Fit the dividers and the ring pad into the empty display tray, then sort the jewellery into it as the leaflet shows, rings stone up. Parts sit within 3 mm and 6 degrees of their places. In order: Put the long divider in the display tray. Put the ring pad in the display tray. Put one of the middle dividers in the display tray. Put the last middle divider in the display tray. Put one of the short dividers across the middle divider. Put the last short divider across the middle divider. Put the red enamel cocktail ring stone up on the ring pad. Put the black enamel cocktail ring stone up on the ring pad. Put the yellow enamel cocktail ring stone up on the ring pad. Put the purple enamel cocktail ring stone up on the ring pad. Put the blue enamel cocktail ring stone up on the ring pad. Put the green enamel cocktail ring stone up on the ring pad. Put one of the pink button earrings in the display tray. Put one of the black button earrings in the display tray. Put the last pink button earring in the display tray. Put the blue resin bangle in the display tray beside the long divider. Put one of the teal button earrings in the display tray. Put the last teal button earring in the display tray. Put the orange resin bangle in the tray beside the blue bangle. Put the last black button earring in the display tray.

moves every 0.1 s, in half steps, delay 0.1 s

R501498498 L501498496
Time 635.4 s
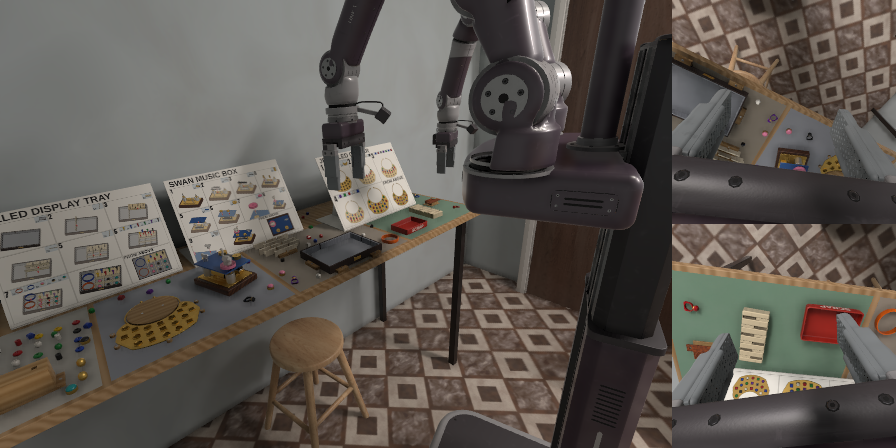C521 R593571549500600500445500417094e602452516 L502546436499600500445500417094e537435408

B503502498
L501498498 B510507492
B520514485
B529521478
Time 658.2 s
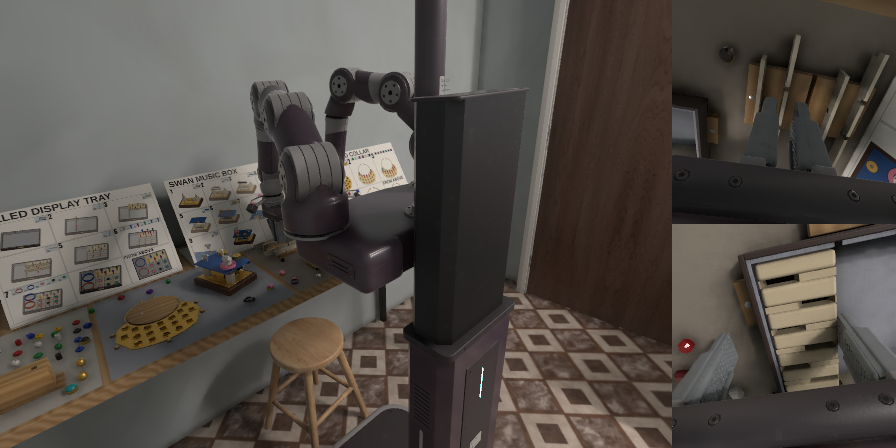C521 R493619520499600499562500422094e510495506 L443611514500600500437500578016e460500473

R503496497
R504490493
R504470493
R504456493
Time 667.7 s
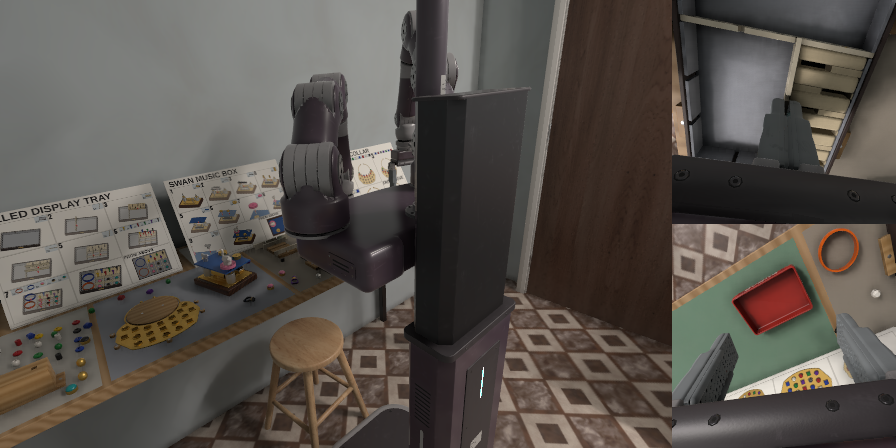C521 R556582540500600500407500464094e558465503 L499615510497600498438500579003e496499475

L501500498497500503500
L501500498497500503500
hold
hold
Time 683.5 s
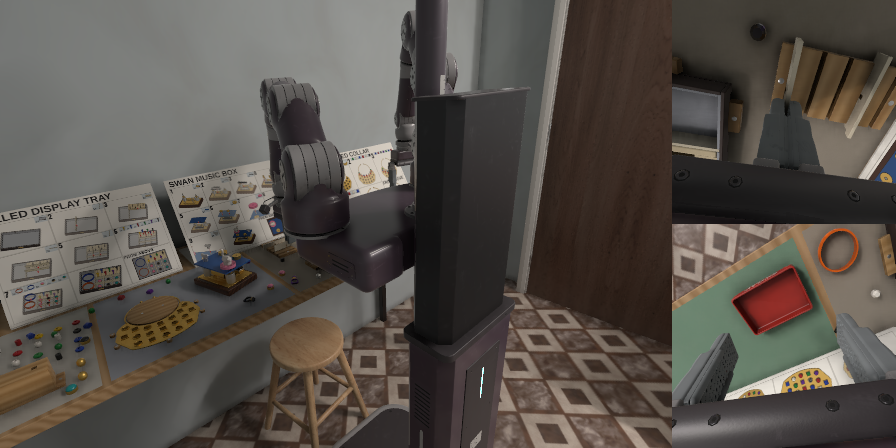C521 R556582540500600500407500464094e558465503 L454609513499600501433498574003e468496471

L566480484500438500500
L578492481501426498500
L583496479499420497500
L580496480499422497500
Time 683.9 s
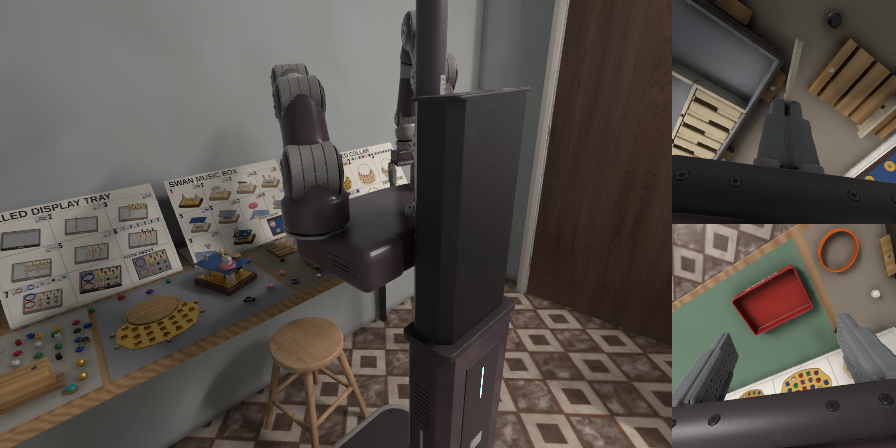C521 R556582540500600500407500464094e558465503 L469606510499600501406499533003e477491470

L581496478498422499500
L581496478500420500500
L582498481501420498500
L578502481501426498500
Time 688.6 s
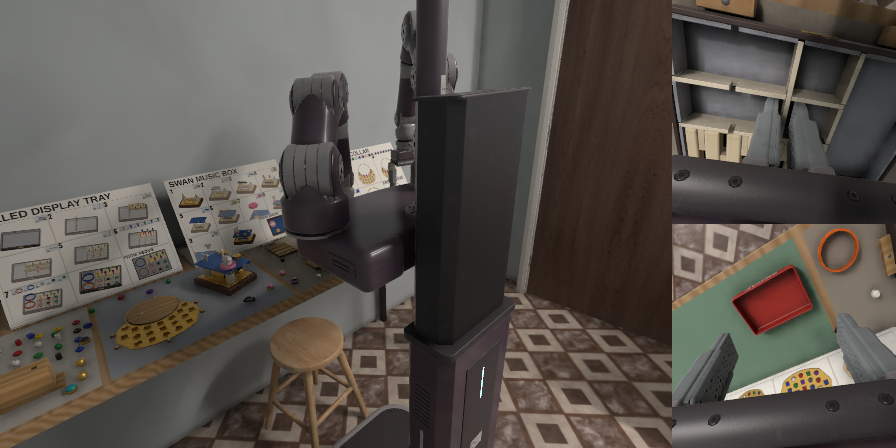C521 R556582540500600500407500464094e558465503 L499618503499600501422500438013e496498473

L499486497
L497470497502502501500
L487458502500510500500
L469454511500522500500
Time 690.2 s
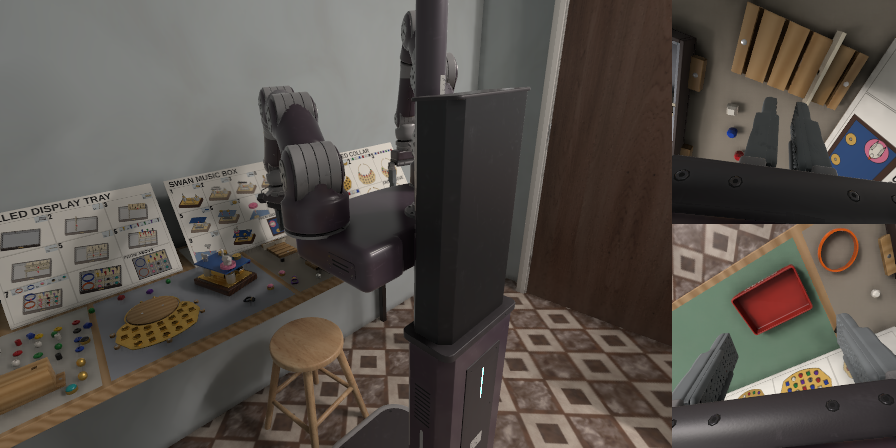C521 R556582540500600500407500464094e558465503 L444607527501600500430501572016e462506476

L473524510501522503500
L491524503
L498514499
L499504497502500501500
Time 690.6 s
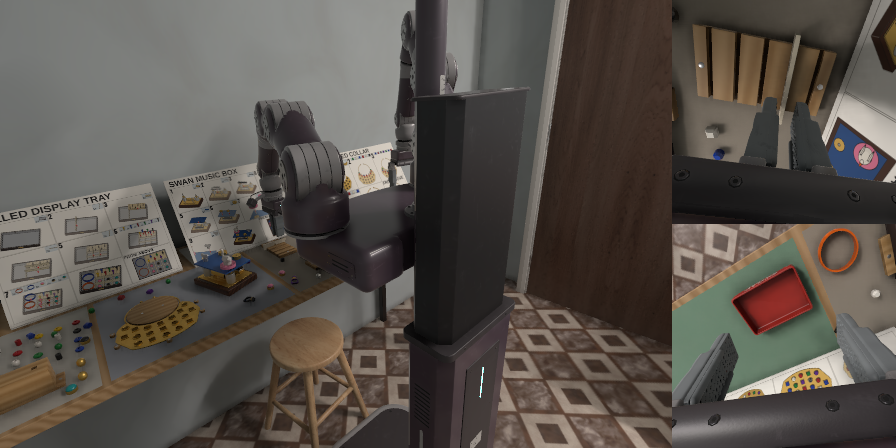C521 R556582540500600500407500464094e558465502 L440612528500600500438500578016e460512477

hold
hold
hold
L501504498
L501510498
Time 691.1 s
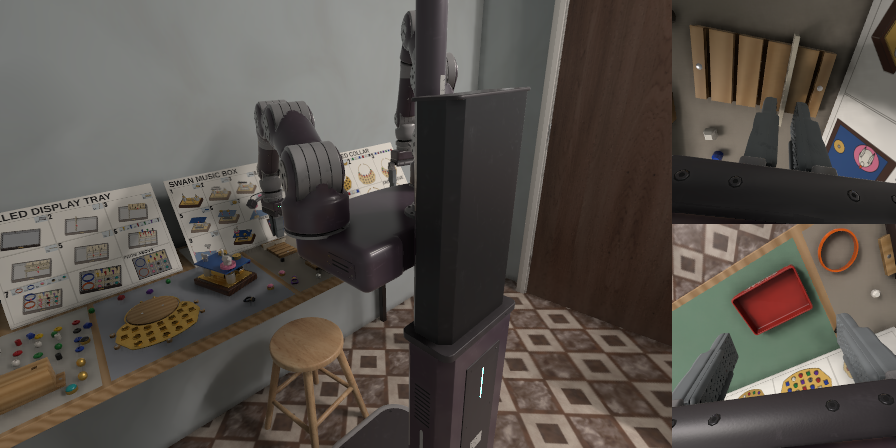C521 R556582540500600500407500464094e558465503 L440612528500600500438500578016e459512477

L501516498
L499520496
L499518496
L499512497
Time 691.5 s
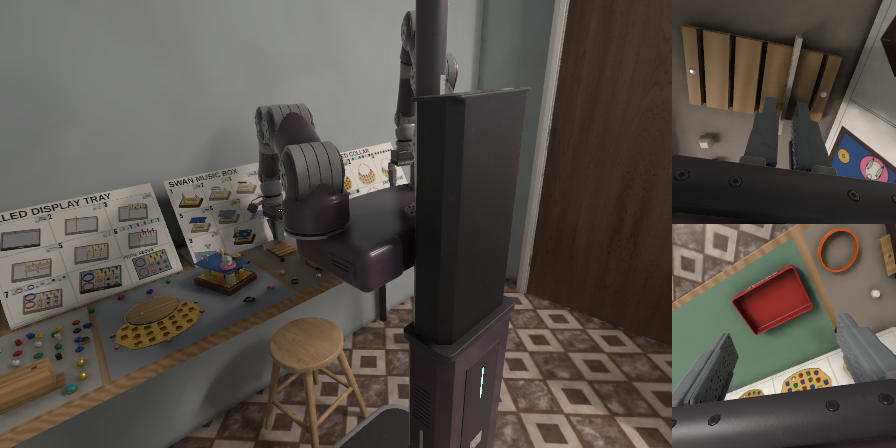C521 R556582540500600500407500464094e558465503 L440616528500600500438500578016e459515478

L501506498
hold
hold
L499498497500500500484
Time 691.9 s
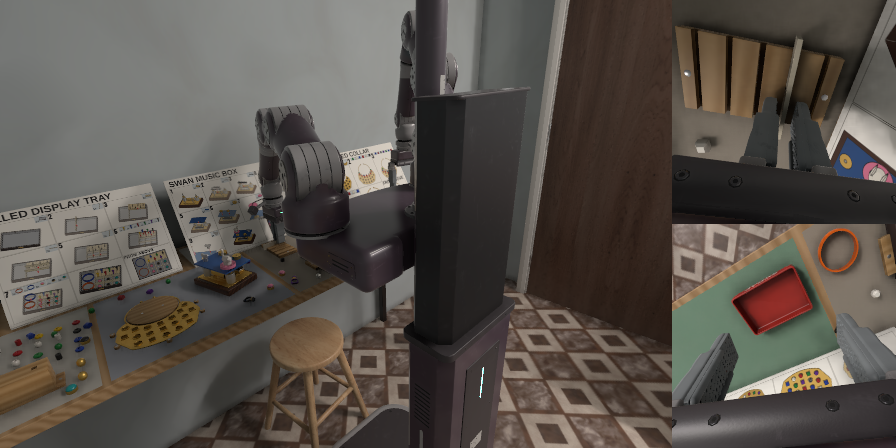C521 R556582540500600500407500464094e558465503 L440617528500600500438500578016e459516478

hold
hold
hold
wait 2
L501490498
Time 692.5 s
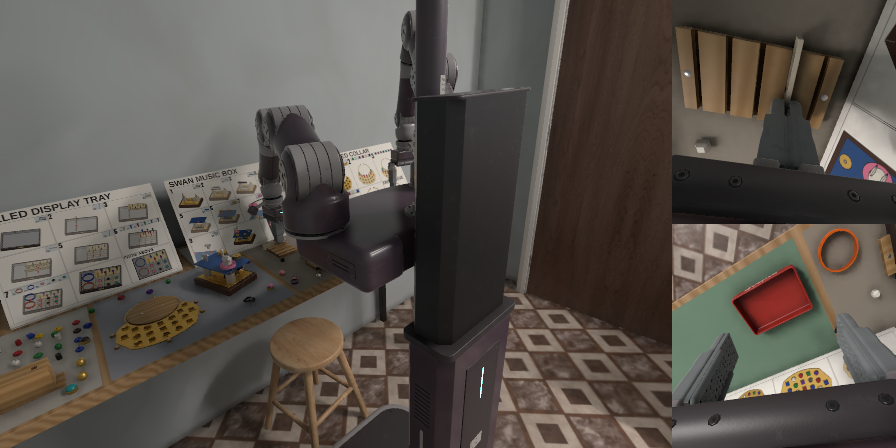C521 R556582540500600500407500464094e558465503 L440617528500600500438500578003e459516478

L501480496
L506464496500496500500
L513452494500490500500
L536454487500476500500
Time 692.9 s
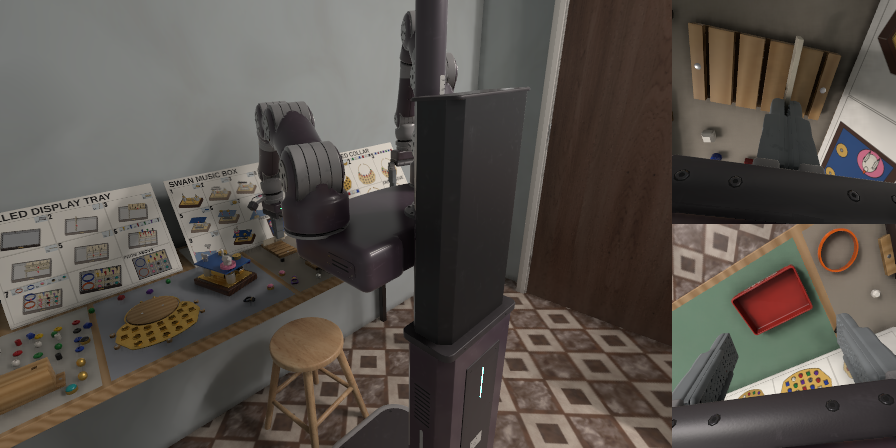C521 R556582540500600500407500464094e558465503 L441611528500600501435499576003e460510477

L561464480500462500500
L581478476498448499500
L593490472498438499500
L598496471498434499500
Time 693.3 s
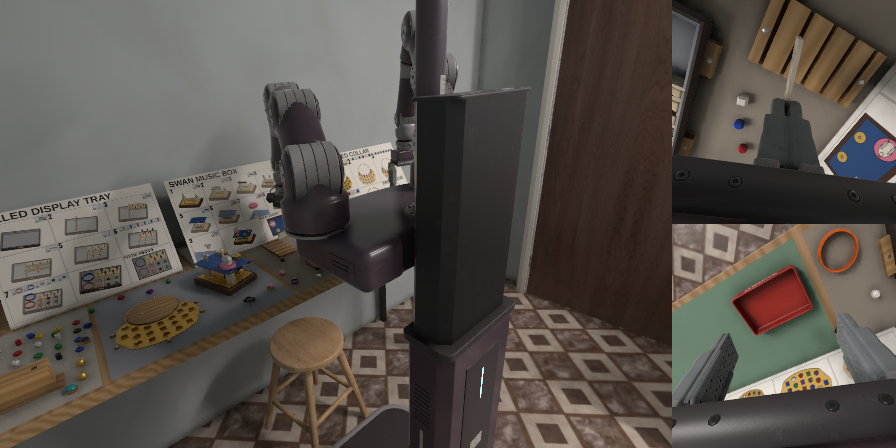C521 R556582540500600500407500464094e558465503 L457606524499600501412499548003e470500475

L600498470498432499500
L599498469499434497500
L600496470501434498500
L600496470500434500500
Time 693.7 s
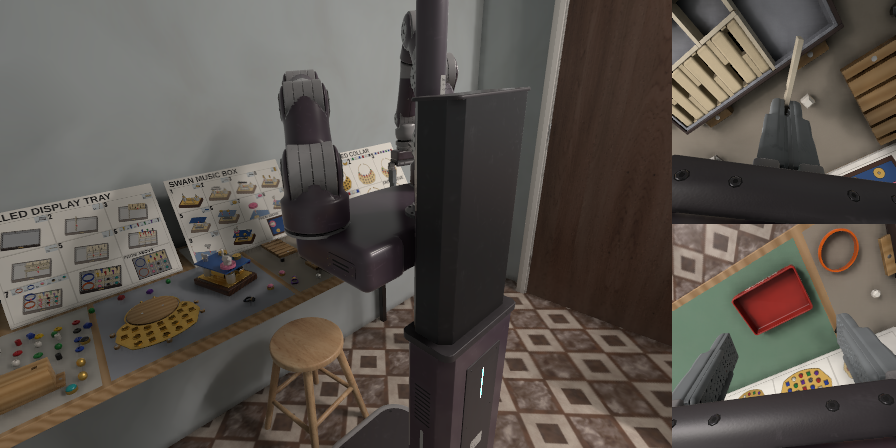C521 R556582540500600500407500464094e558465503 L479605518499600501400499500003e482495473

L600498470498432499500
L600498472499434497500
Re501500498 L593500472501438498500e556490495
L575510476500450500500
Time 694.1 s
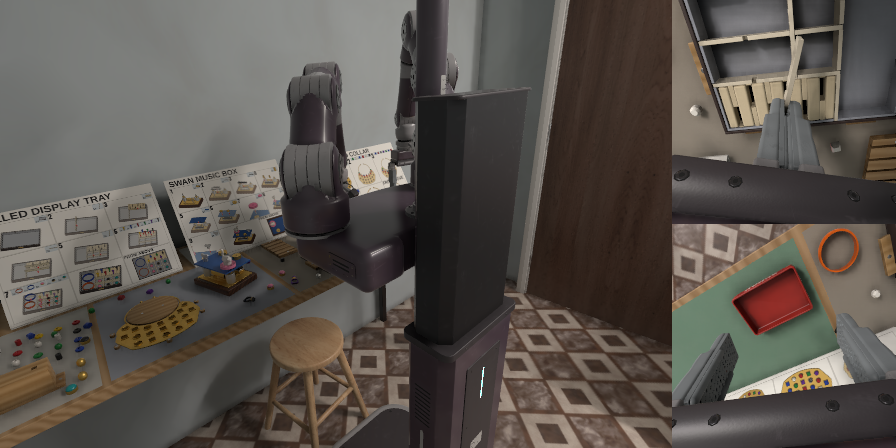C521 R556582540500600500407500464094e558465502 L500605513499600500412500453003e495492471

L554520482500462500500
L530526491501478498500
L512524496
L501514496
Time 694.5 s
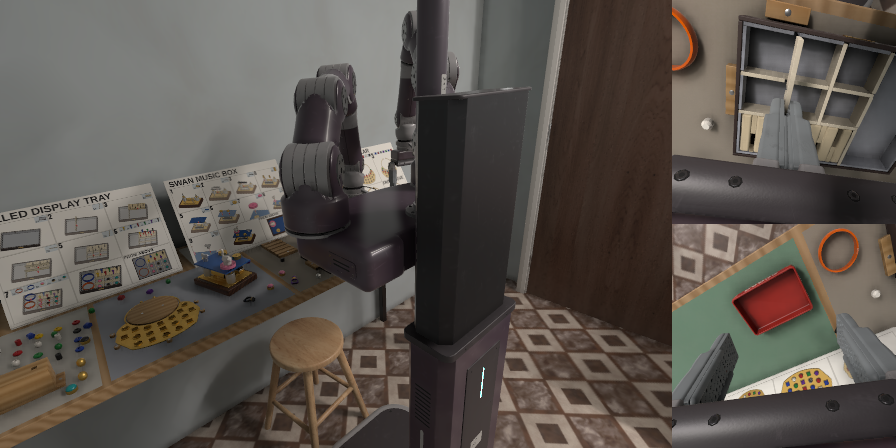C521 R556582540500600500407500464094e558465502 L508610511500600500422500438003e500495472

hold
L499498497
hold
hold
L501504498
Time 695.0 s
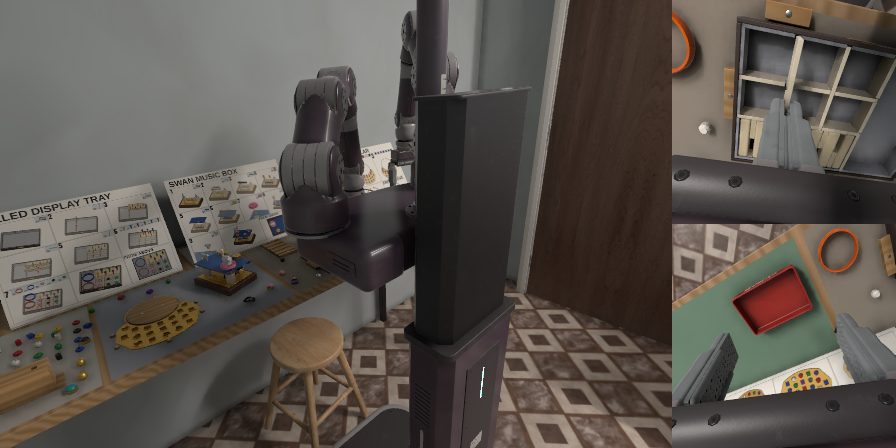C521 R556582540500600500407500464094e558465502 L508611511500600501422500438003e500496472

L498508499501500503500
L499508497
L499506497502500501500
L501504498
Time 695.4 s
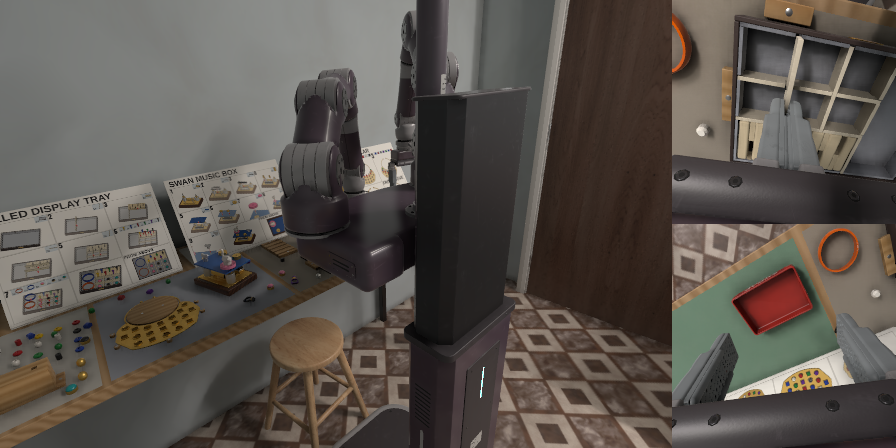C521 R556582540500600500407500464094e558465502 L508613511499600501422500438003e501497473

L501502498
L501506496
L499510496
L499508497
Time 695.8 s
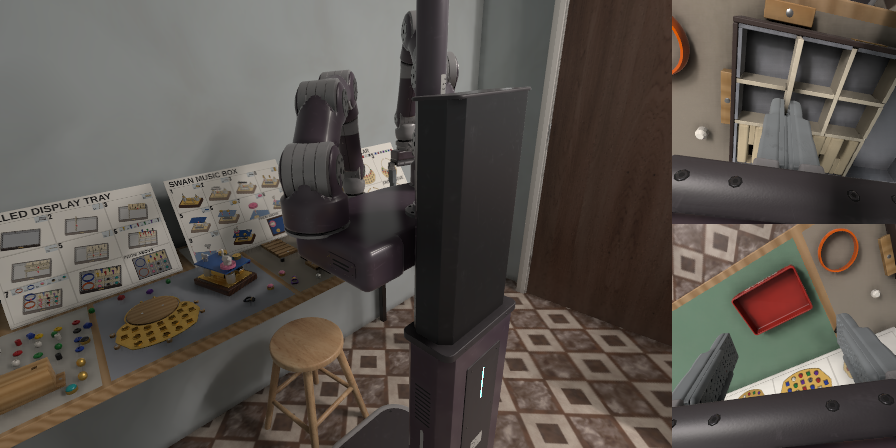C521 R556582540500600500407500464094e558465502 L508615511499600501422500438003e501498474

L501506498
hold
L501500498500502500500
hold
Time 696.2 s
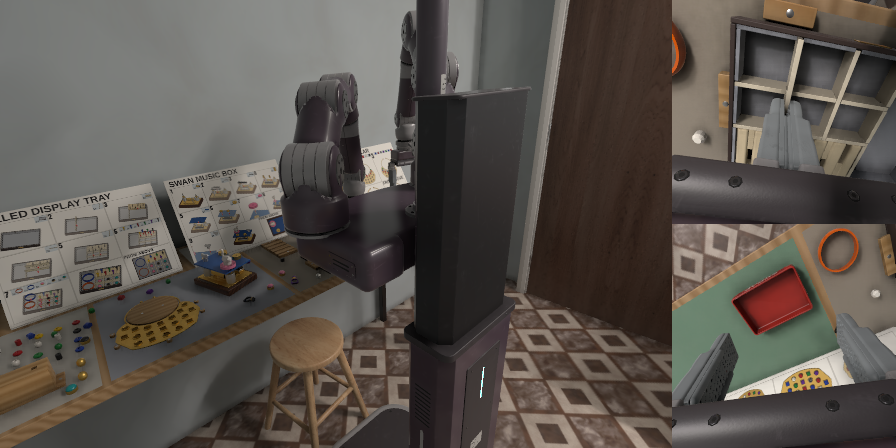C521 R556582540500600500407500464094e558465502 L508615511499600501421500438003e501499474

L498498499500498500500
L497500497
L497500495500496500500
L499500496500498500500
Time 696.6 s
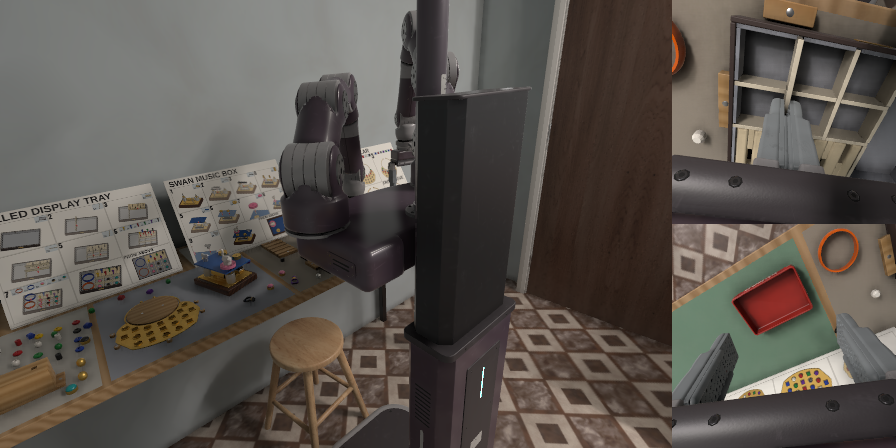C521 R556582540500600500407500464094e558465502 L508616511499600501422500437003e501499474

L501502498500502500500
hold
hold
hold
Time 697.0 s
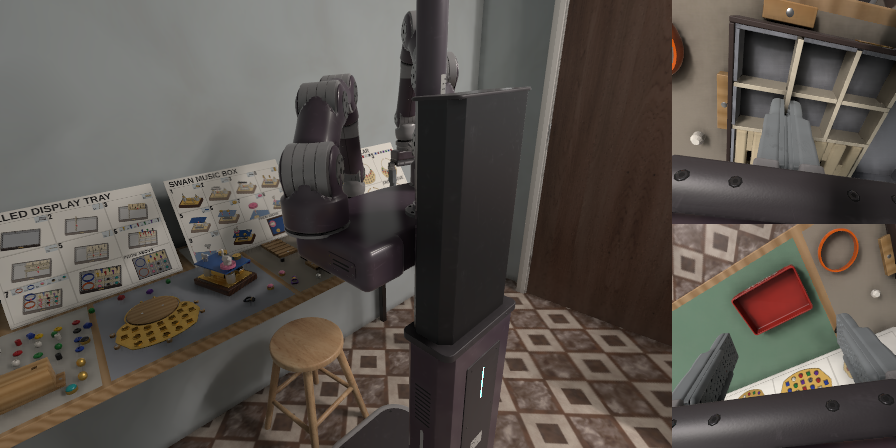C521 R556582540500600500407500464094e558465502 L508616511499600501422500438003e501500474

hold
L499502497
L499506497
L501508498
L501506498
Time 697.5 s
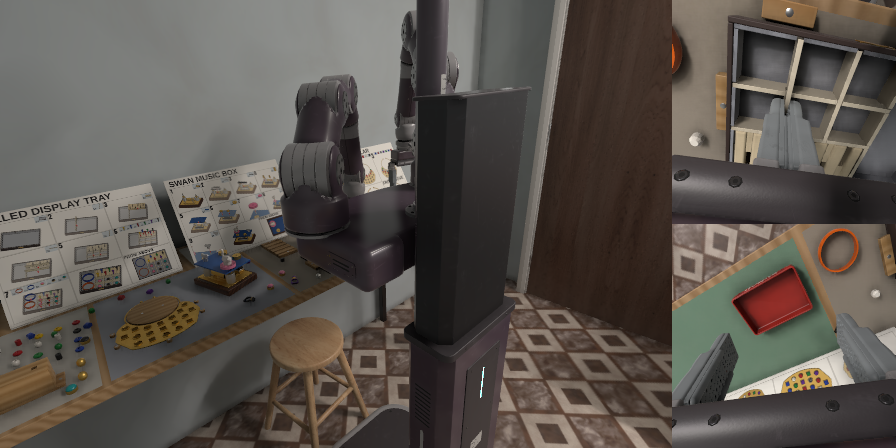C521 R556582540500600500407500464094e558465502 L508617511499600501422500438003e501501475

hold
hold
L499500497502500501510
hold
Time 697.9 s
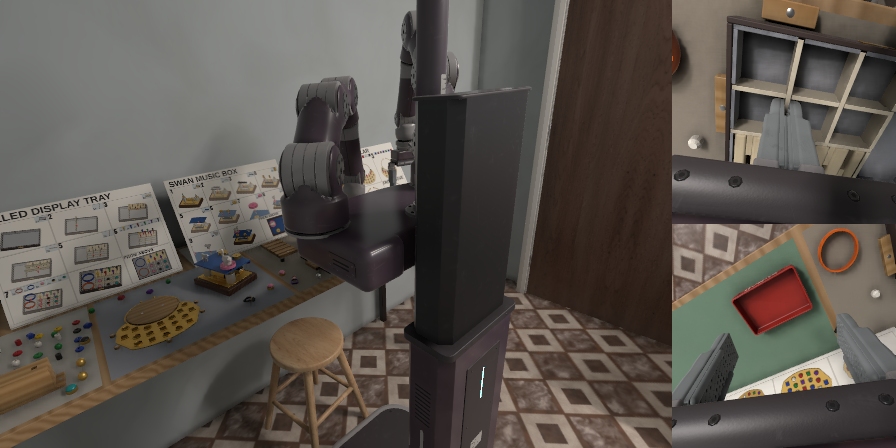C521 R556582540500600500407500464094e558465502 L508618511499600501422500438003e501501475

hold
hold
hold
hold
R515506511506514502460 L501484498
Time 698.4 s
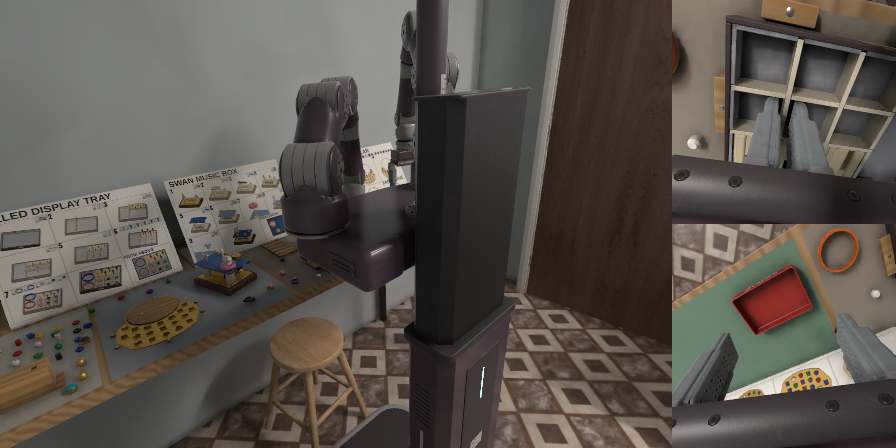C521 R556582540500600500407500464094e558465502 L508618511499600501422500438013e501501475

R532514530513530506460 L499468496
R554524547518544508460 L489454488
R567530560523554506466 L474448477500498500500
R577532567528558503500 L451452463498496499500
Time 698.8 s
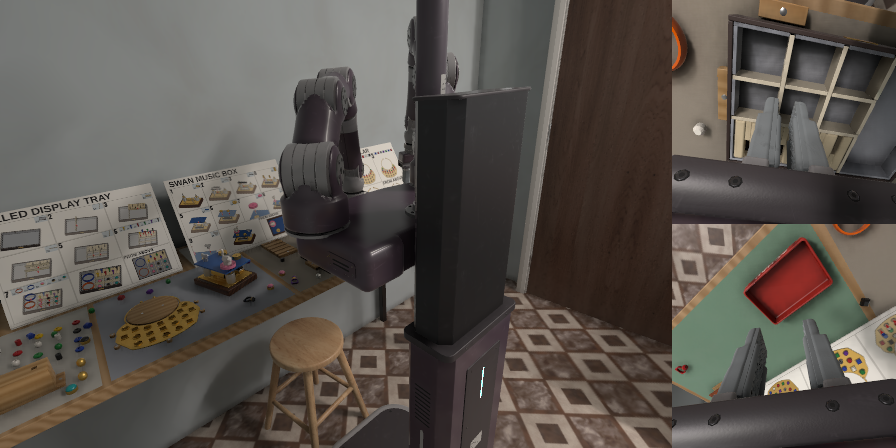C521 R567587550497599513400498494020e564469508 L505609508499600502422500437013e499493471

R579532566530556499500 L434462451498496499500
R578530564529552495500 L426470444500496500500
R576530563526546492500 L426474442500496500500
R580530564527544488500 L425476440497496501500
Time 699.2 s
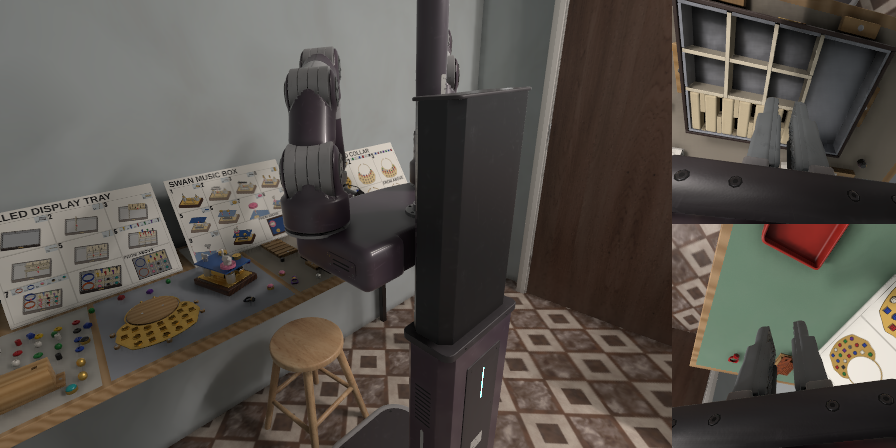C521 R583594565507595531405497531020e572477517 L491602498500600502424501435013e489484464

R586534564527546482500 L421474438497496501500
R588532565528546480500 L418474437498494499500
R586530564528544478500 L416474435
R585528562527542475500 L416474435499496502500
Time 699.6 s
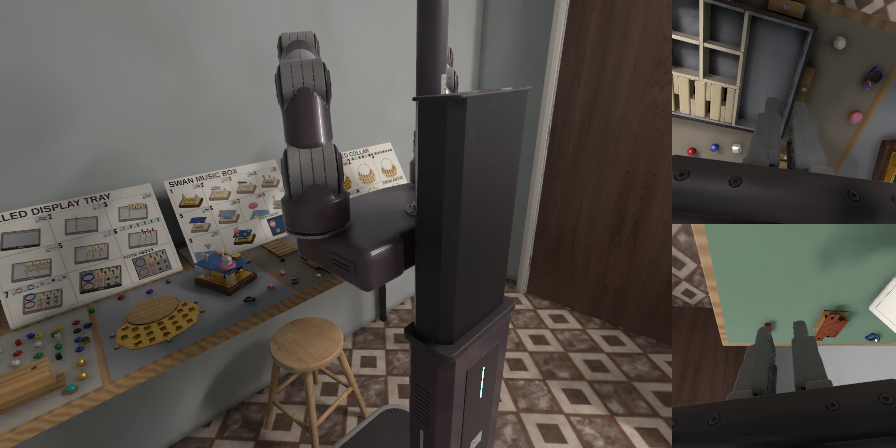C521 R602602579531585542420500560020e576488528 L473597485501600502426501433013e478476456

R584528559526540473500 L418474435499494502500
R574532552523536476500 L418474435497494501500
R555536537519528481500 L418474437497496501500
R531532521513516487500 L418476437497496501500
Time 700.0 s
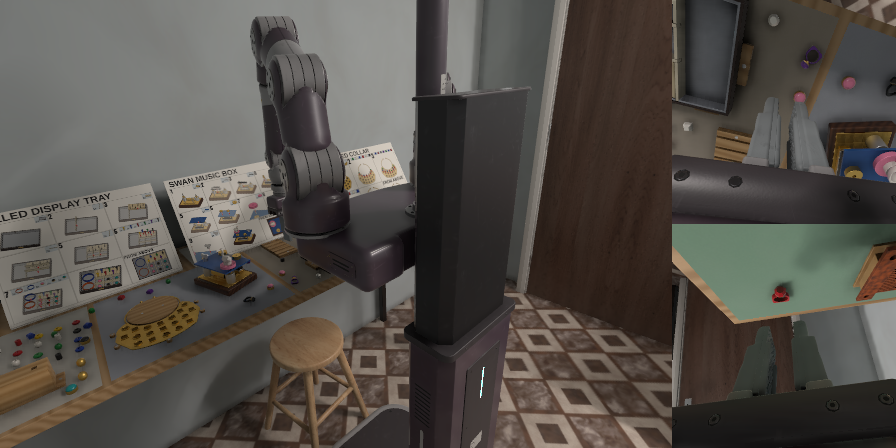C521 R617610590555572543438501579020e578505537 L456592472501600502429501430013e468471445

R512526508506506494500 L418476435497496501500
R502516501 L418474435499494502500
R499506497503500499500 L416474435499494502500
L418476437497496501500
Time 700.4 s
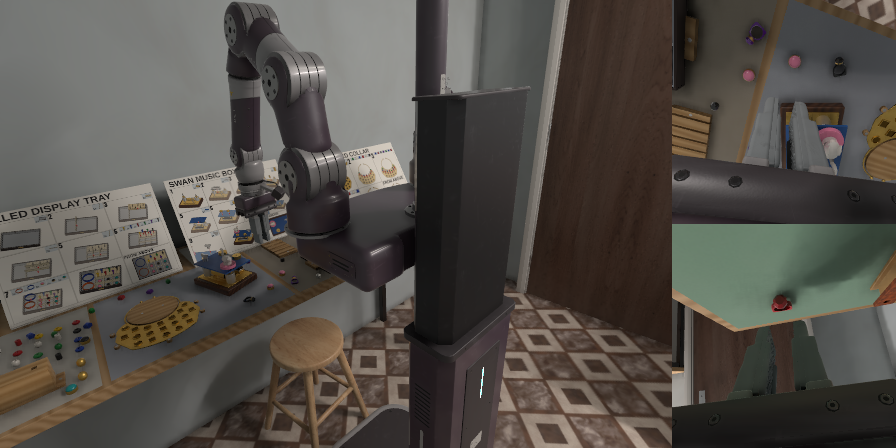C521 R619614592558569543440500580020e578511539 L438586458501600502431502427013e460467434

L419476440497496501500
L431478448497496501500
L445482457
L467490472497498503500
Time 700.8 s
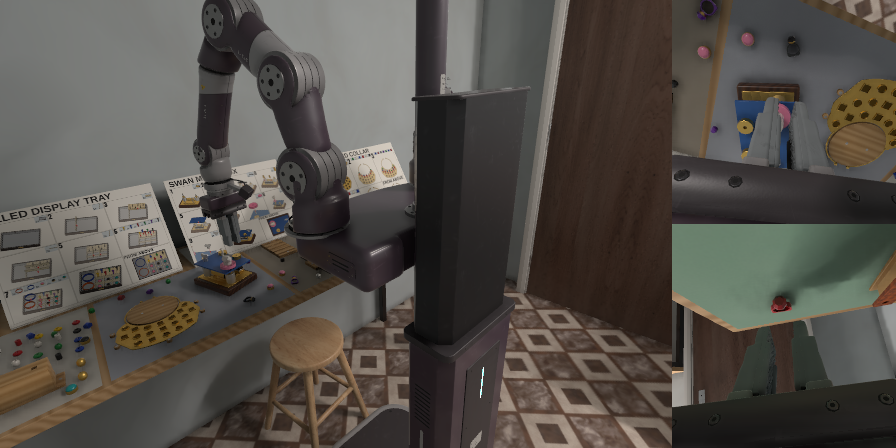C521 R619614592558569543440500580020e578511539 L424582447501600501433502426013e455466427

hold
L495498496
hold
L499500497500500500500
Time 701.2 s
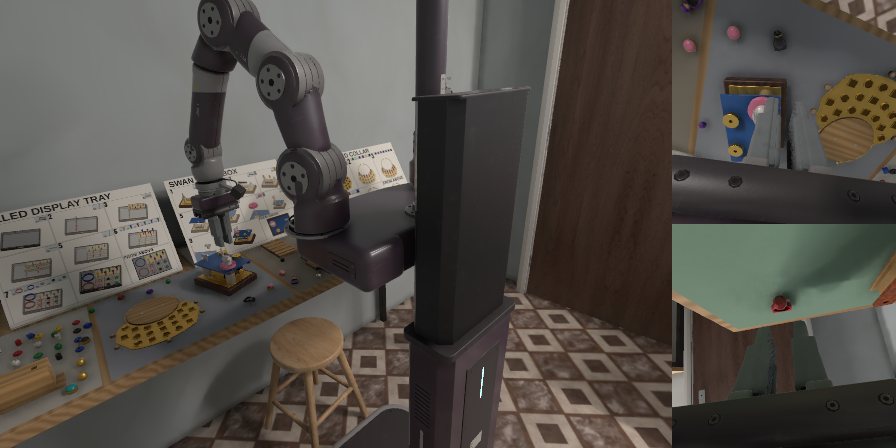C521 R619614592558569543440500580020e578511539 L422581446500600500434500425013e454466426

R501502498500502500500
R501508498500504500500
R500516500500504500500
R500520500500504500500
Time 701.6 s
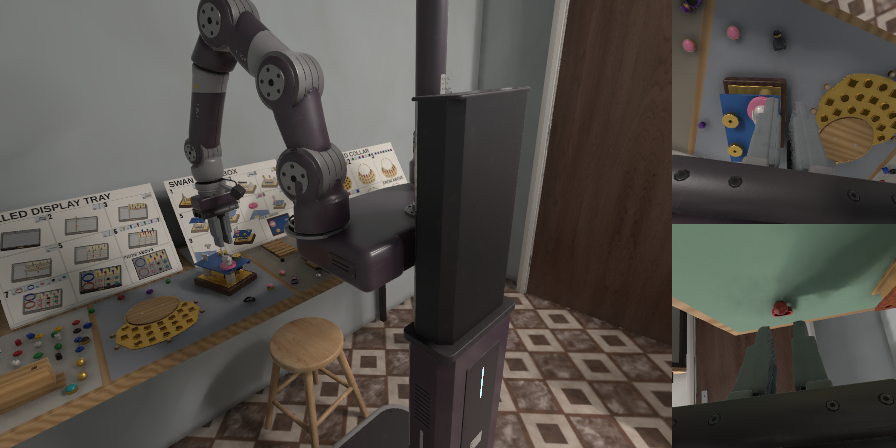C521 R619616592559569542442500582020e577513540 L422582446500600500434500425013e454466426

R499520497
R499514497502502501500
R501508498
R501502498
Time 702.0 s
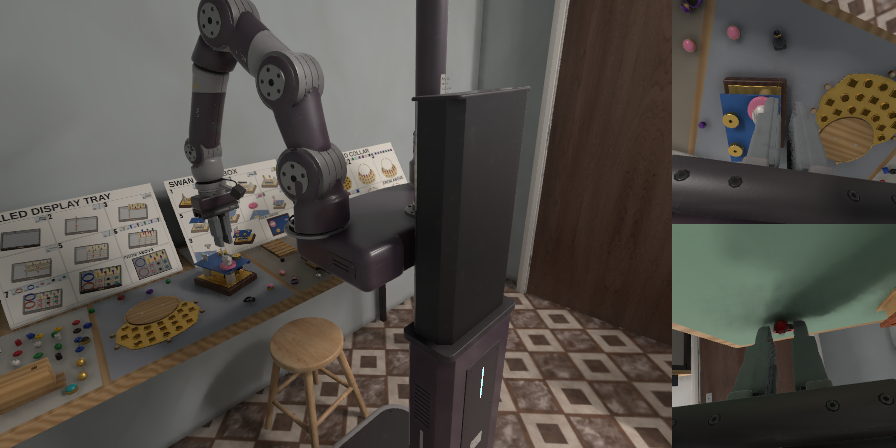C521 R619620592560569541444500583020e577517540 L422582446500600500434500425013e454466426

hold
R499496497500500500480
hold
hold
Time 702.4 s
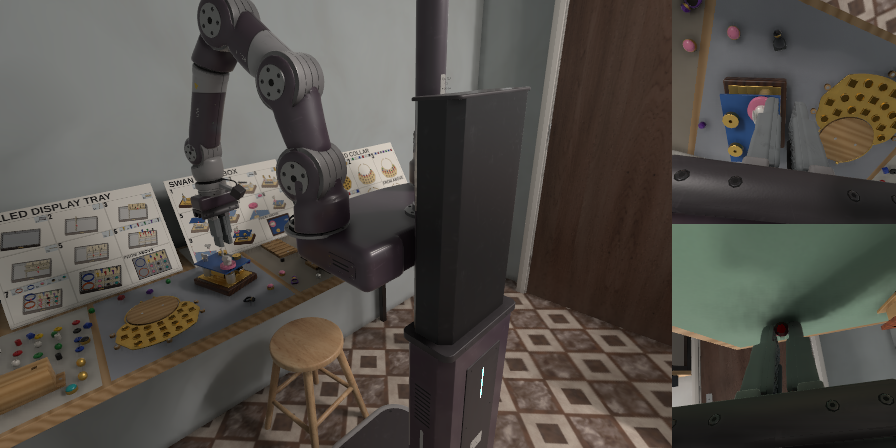C521 R619620592560569541444500583011e577517540 L422582446500600500434500425013e454466426

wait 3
R497478495
R489460490499500504500
R466456476494500511500
R444464460491498520500
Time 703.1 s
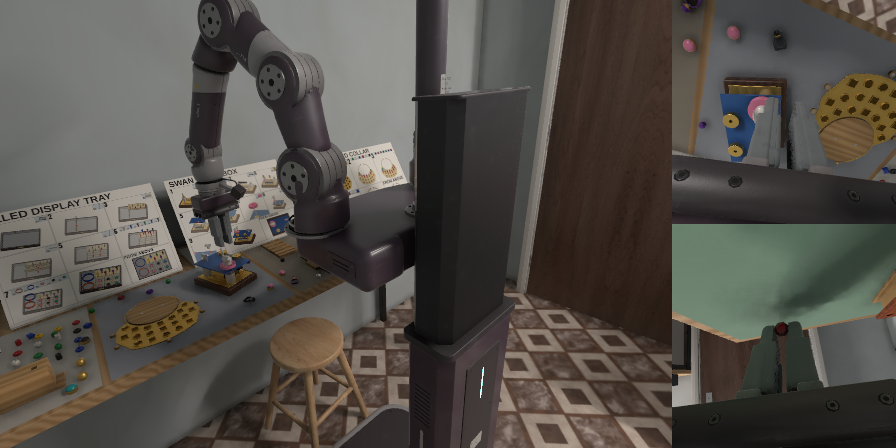C521 R617615591558571541444499583011e576509539 L422582446500600500434500425013e454466426

R420478448489498528500
R407492438485498533500
R400498433484498535500
R400498433484500535500
